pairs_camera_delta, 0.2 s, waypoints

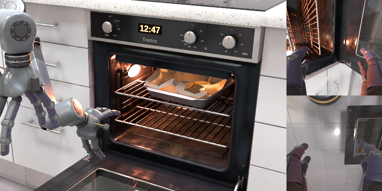R -297 94 1051, -1 94 34, 49 -29 82, 151, tips 22 -87 176, 22 87 176, -22 87 176, -22 -87 176. L -146 145 1601, 38 35 86, -31 92 -24, 151, tips 22 88 176, 22 -88 176, -22 -88 176, -22 88 176. Camera 1234, 1 -94 -34

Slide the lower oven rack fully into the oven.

done
